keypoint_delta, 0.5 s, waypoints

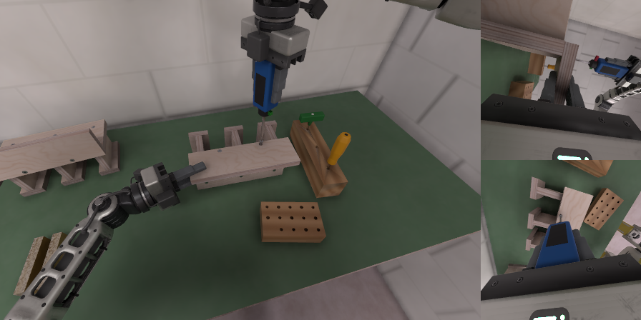R 55 230 381, 0 100 1, 66 1 -75, 42. L -95 397 301, 86 0 51, 0 -100 0, 18. Base. Head 0 50. Camera 535, 0 76 65, 100 0 0

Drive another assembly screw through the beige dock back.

R501526504506500490490499503 L500502501500516500500481500 B500500500 E501500
